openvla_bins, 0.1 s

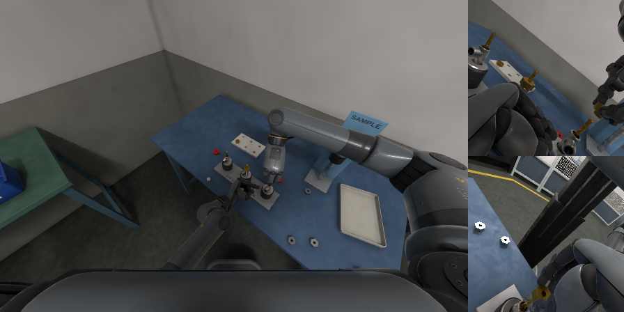R 151 80 602, 1 62 78, -25 76 -60, 17, tips 17 28 124, 25 63 125, 6 62 124, -14 43 56. L 92 137 662, 96 9 26, 9 78 -62, 0, tips 23 -44 81, 24 -47 124, 6 -44 75, -13 -40 67. Base. Head 0 52. Camera 697, 0 -62 -79

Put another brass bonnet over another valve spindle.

128 129 130 128 128 128 5 128 128 128 128 128 128 128 128 128 128 128 128 128 128 128 128 128 128 0 128 128 128 128 128 128 128 128 128 128 128 128 128 128 128 128 128
